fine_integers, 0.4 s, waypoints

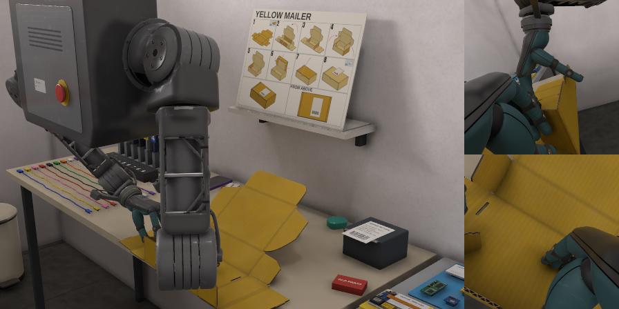R 196 -20 798, -33 12 -93, 94 -1 -34, 96, tips 15 -13 123, 21 102 125, 4 106 125, -13 108 121. L 195 123 801, -11 -50 -86, -29 84 -46, 13, tips 15 -32 125, 21 -59 125, 4 -61 125, -12 -62 122. Base. Camera -525 -1048 1440, 62 73 -29, 76 -65 -1
19622,-2045,79808,-20117,-19544,2242,9600,1514,-1318,12264,2105,10188,12545,383,10580,12499,-1252,10751,12121,19488,12280,80080,3763,-28396,7453,1282,1532,-3198,12461,2099,-5851,12483,429,-6110,12533,-1241,-6188,12197,0,0,0

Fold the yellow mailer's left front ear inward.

19330,-2104,78647,-19748,-19356,2618,9600,1509,-1056,12368,2122,10540,12430,577,12656,12025,-1237,10768,12102,17412,7819,79905,2296,-27954,6715,1507,1503,-3124,12501,2099,-6204,12584,425,-6164,12550,-1279,-6155,12156,5,-12,-1
